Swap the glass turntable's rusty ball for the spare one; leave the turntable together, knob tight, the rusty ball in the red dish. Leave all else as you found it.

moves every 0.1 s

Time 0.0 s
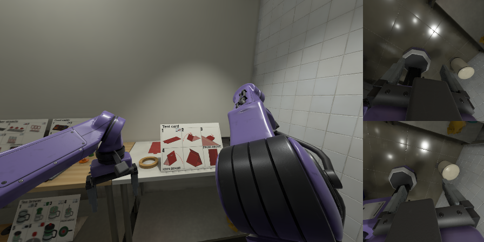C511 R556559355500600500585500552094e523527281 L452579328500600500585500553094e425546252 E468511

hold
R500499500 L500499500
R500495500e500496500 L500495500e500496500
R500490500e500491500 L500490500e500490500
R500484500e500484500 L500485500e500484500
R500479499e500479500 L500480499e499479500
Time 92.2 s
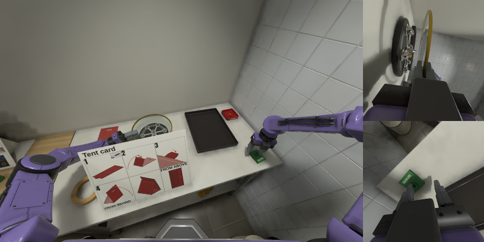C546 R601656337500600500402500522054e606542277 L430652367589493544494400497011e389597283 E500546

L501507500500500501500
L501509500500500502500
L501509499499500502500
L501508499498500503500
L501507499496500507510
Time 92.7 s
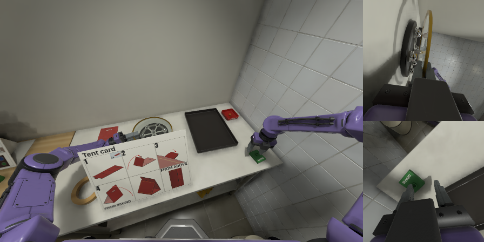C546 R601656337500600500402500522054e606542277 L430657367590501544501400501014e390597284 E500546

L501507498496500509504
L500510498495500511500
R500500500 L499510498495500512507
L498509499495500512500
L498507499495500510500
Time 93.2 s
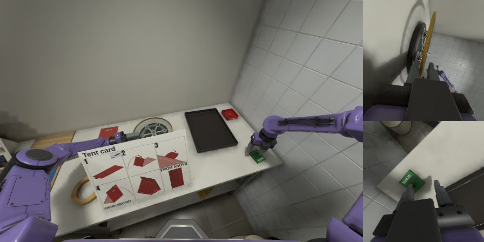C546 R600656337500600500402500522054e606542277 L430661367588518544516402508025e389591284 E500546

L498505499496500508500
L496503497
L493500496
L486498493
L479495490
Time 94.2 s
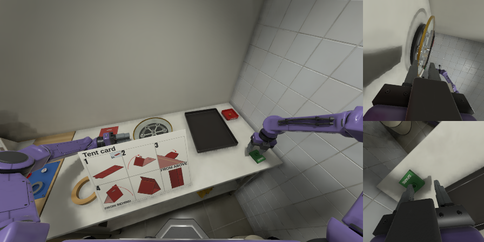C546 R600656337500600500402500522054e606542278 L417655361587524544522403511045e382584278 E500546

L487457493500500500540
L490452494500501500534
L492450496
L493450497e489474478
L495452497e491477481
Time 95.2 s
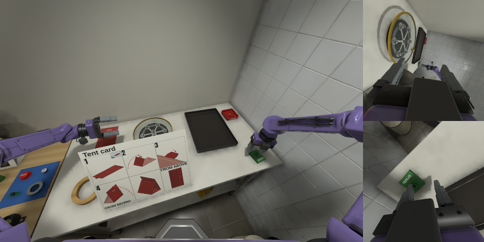C546 R600656337500600500402500522054e606542278 L412627358587524543522403511094e374568264 E500546

L500499500
hold
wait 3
L500501501
L499502501
hold
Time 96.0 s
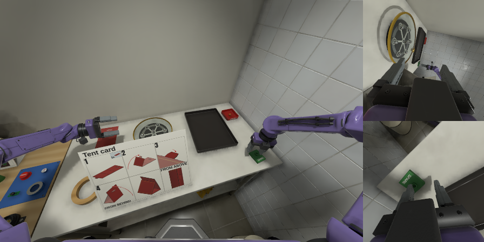C546 R600656337500600500402500522054e606542278 L412627358587524543522403511094e374568265 E500546

hold
hold
hold
B500500503
B500500512
L500500500 B500500525
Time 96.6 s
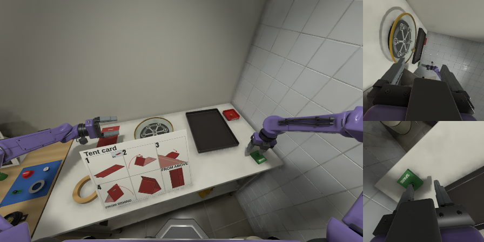C546 R600656337500600500402500522054e606542277 L412627358587524543522403511094e374568266 E500546

R499499501 B500500539
R498499501 B500500550
L497500499 B500500560
R498500500 B500500568
R499500500 L498500499500499500500 B500500575
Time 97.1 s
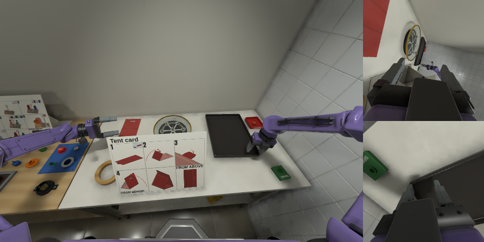C546 R600656337500600500402500522054e607542275 L411627358587524543522403511094e375568268 E500546

B500500579
B500500581
B500500581
B500500579
B500500574
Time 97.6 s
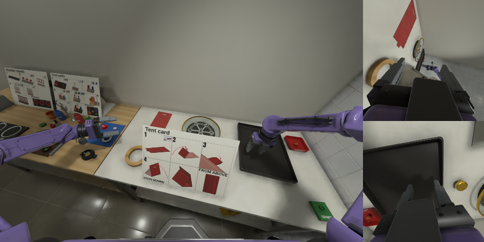C546 R600656337500600500402500522054e607542275 L411627358587524544522403511094e375568268 E500546

B500500568
B500500560
B500500550
L502499500 B500500538
R501500499 B500500526
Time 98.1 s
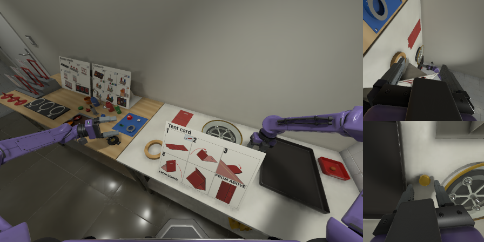C546 R600656337500600500402500522054e606542277 L411627358587524544521403511094e375568266 E500546

R502500499 B500500513
R503500499 L503500501500501500500
L502500501
hold
R500500500
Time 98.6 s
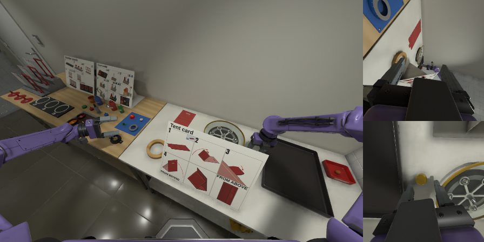C546 R600656337500600500402500522054e606542278 L412627358587524543522403511094e374568265 E500546

hold
hold
hold
R501504499
R503510498
R504519497500501500500
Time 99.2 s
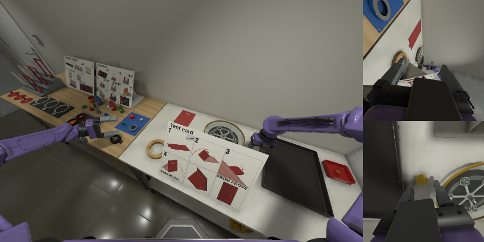C546 R601657337500600500402500522054e606542278 L412627358587524543522403511094e374568265 E500546

R505526497
R504530497500501500500
R503529498
R501523499
R500515499
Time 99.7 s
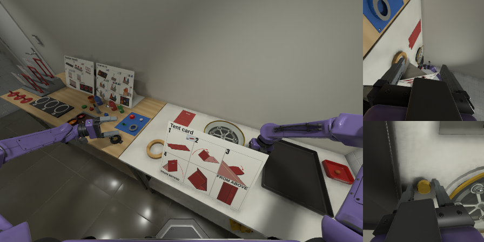C546 R602668336500600499403500523054e606549282 L412627358587524543522403511094e374568265 E500546

R500508500
hold
hold
R500500500500500500460
R500500500500500500460
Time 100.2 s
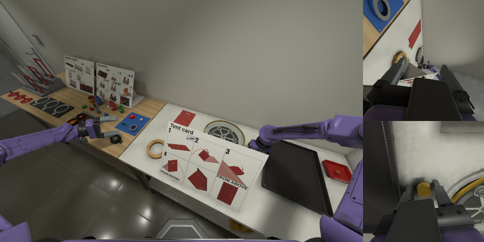C546 R602670336500600500403500523039e606550283 L412627358587524543522403511094e374568265 E500546

R500500500500500500461
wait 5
R499500501
hold
hold
hold
hold
R500494500
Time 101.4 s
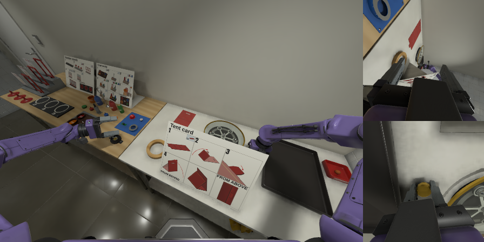C546 R602670336500600500403500523037e606550283 L412627358587524543522403511094e374568265 E500546

R500487500
R499474501
R497464503
R491459510
R482461518
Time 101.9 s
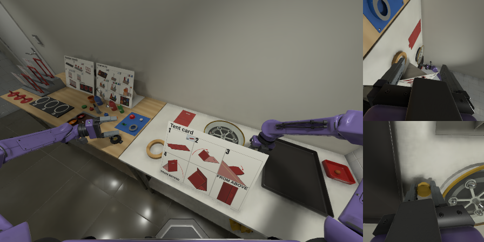C546 R601660337500600500403500523037e606544279 L412627358587524543522403511094e374568265 E500546

R471469530
R461479540
R454489547
R451495550
R450499549
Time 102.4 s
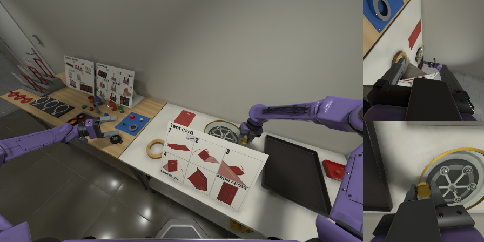C546 R586651352500600499403500523037e596544287 L412627358587524543522403511094e374568265 E500546

R452501547
R458503541
R465505535
R475506525
R484505517
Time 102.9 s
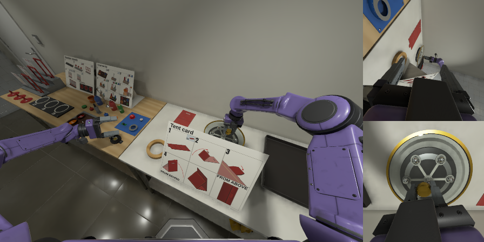C546 R570652368500600499403500523037e583554298 L412627358587524543522403511094e374568265 E500546

R492503509
hold
R499500501
hold
hold
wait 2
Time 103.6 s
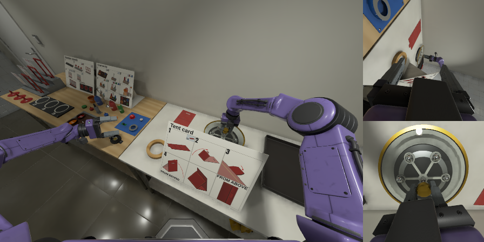C546 R568653371500600500403500523037e581556300 L412627358587524543522403511094e374568265 E500546

R500501500
R500503500
R500506499
R500508499
R501509499
R501508500
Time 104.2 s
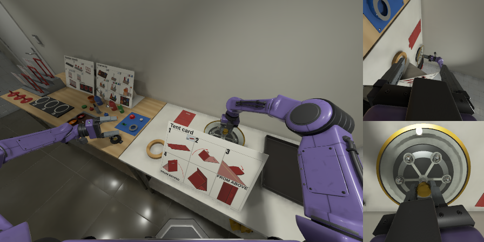C546 R568656370500600500403500523037e581557300 L412627358587524543522403511094e374568265 E500546

R500506500
R500505500500502500500
R500505501500510500500
R500502501500521500500
R500501501500540500500
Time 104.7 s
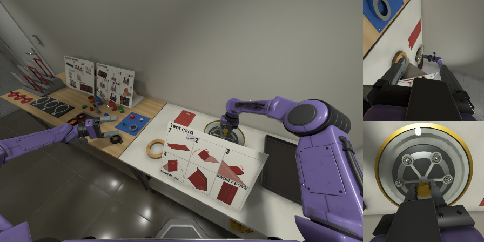C546 R568657370500600500405500531037e580558301 L412627358587524543522403511094e374568265 E500546

R500501501500556500500
R501501501500568500500
R501501501500573499500
R501501501500575499500
R501501500500575499500
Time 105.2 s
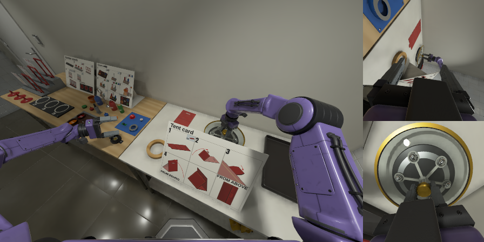C546 R568657371500600500464500593037e574555302 L412627358587524543521403511094e374568265 E500546

R501501500500575499500
R501501500500575499500
R501501499500575500500
R501501499500575500500
R501501498499574500500
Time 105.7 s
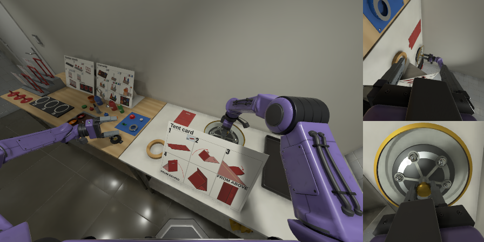C546 R568657371500600500563500578037e565554302 L412627358587524543522403511094e374568265 E500546

R501501498499574500500
R501501498499575500500
R501501498499575500500
R500501497499575500500e478505501
R500501497499575500500
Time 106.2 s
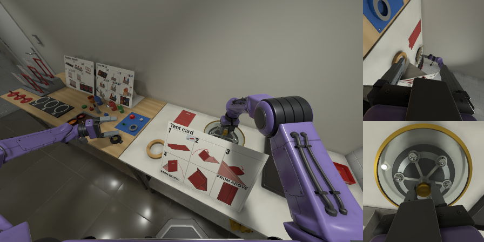C546 R568657371500600501599500485037e558555302 L412627358587524543522403511094e374568265 E500546

R499501497499575500500
R499501497499575500500
R499501497500574500500
R499501498500574500500
R498501498500574500500
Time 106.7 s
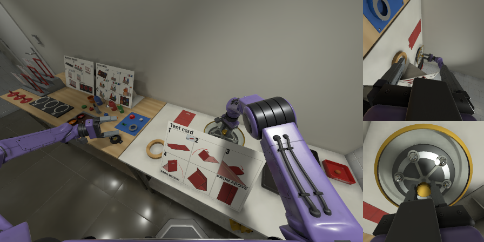C546 R568657371500600500537500407037e551557302 L412627358587524543522403511094e374568265 E500546

R498501498500575500500
R498501499500575500500
R498501499500575500500
R498501500500575500500
R498501500500571500500
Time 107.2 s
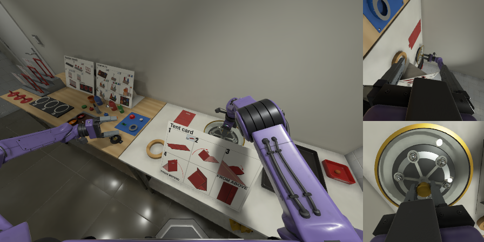C546 R568657371500600500438500422037e547559302 L412627358587524543522403511094e374568265 E500546

R498501500500552500500
hold
R499501501
hold
hold
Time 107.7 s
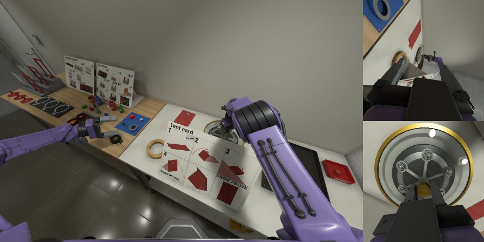C546 R568657371500600500410500457037e545560302 L412627358587524543522403511094e374568265 E500546

hold
R499501501500491500510
R499501501500479500500
R499501501500460500500
R500500500500445500500
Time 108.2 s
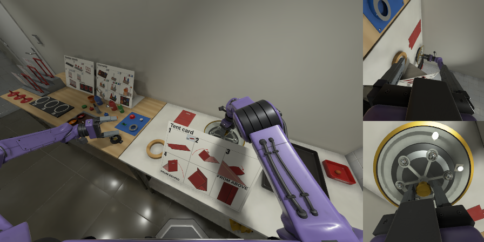C546 R568658370500600500424500435047e546559302 L412627358587524543521403511094e374568265 E500546

R500500499500434500500
R501500499500429500500
R500500500500428501500
R500500500500427501500
R500500500500427500500
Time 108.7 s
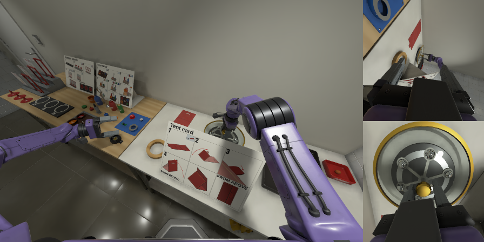C546 R568658371500600500512500401047e551557302 L412627358587524543522403511094e374568265 E500546

R500500500500427500500
R500499500500428500500
R500499500500428500500
R500499500500428500500
R500500500500427500500e514498500
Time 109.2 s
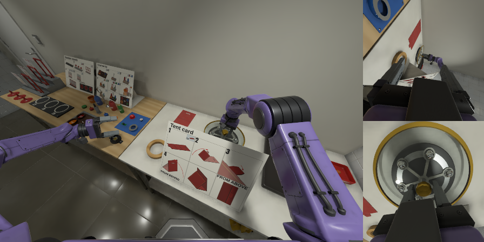C546 R568658371500600500590500457047e558555302 L412627358587524543522403511094e374568265 E500546

R500500500500427500500
R500500500500427500500
R500500500500427500500
R500500499500427500500
R501500500500428500500
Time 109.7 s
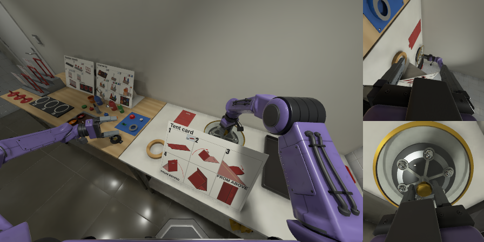C546 R568658370500600500584500555047e565554302 L412627358587524543522403511094e374568265 E500546

R501500500500428500500
R500500500500428500500
R500500500500433500500
R500500500500459500500
R500500500500492500460
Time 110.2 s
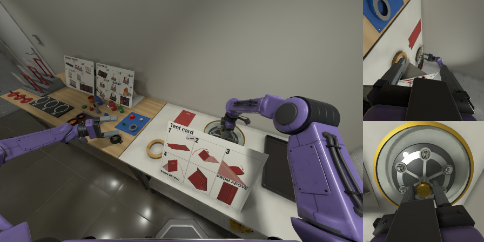C546 R568658371500600500514500599046e572555302 L412627358587524543522403511094e374568265 E500546

R500500500500527500460
R500500499500552500463
R500500499500565500500
R500500499500571500500
R500500499500572500500
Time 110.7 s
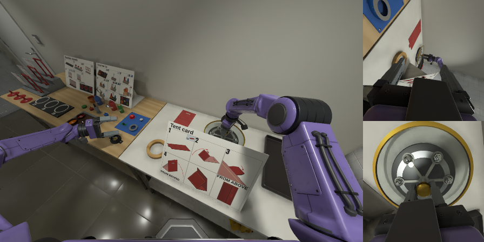C546 R568658370500600500577500564036e568554302 L412627358587524543522403511094e374568265 E500546

R500500499500573500500
R500500499500573500500
R500500499500573500500
R500500499499573500500
R500500499499573500500
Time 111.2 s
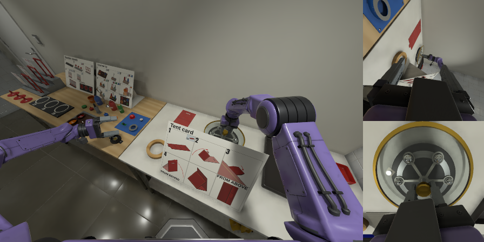C546 R568658370500600500595500468036e560555302 L412627358587524543522403511094e374568265 E500546

R500500499499573500500
R500500499500572500500
R500500499500572499500
R500500499500572499500
R500500499500573499500e482506500
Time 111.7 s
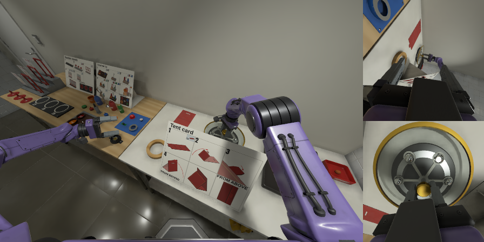C546 R568658370500600500523500403036e554556302 L412627358587524543522403511094e374568265 E500546

R500500499500573500500
R500500499500573500500
R500500499500573500500
R500500499499573500500
R500500499499567500500
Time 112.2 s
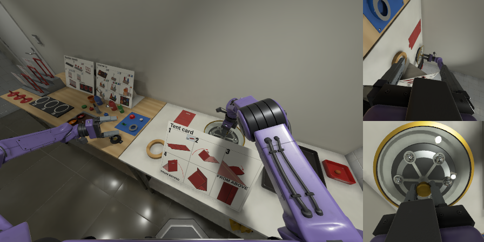C546 R568658370500600500429500429036e548558302 L412627358587524543522403511094e374568265 E500546

R500500499499541500500
R500500499500508500511
R500500499500473500500e501500501
R500500499500449500500
R500499500500435500500
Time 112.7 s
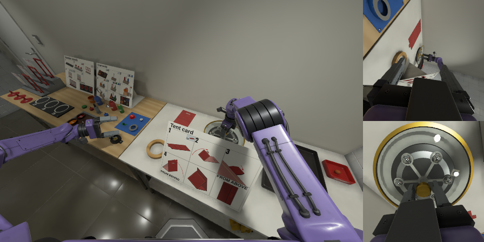C546 R568658370500600500436500423047e547559302 L412627358587524543521403511094e374568265 E500546

R500500500500429500500
R500499500500427500500
R500499500500427500500
R500499500500427500500
R500500500500427500500
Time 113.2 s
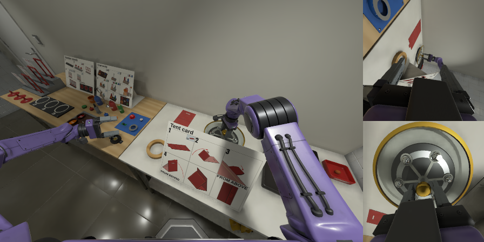C546 R568658370500600500532500405047e552556302 L412627358587524543522403511094e374568265 E500546

R500500500500427500500e514496500
R500500500500427500500
R500500500499428500500
R500500500499428500500
R500500500500428500500
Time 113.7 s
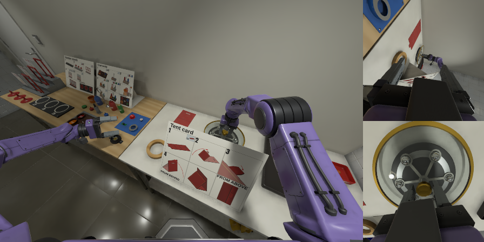C546 R568658370500600500597500477047e559555302 L412627358587524543522403511094e374568265 E500546

R501500500500427500500
R500499500500427500500
R500499500500427500500
R500499500500428500500e517500499
R500500500500428501500
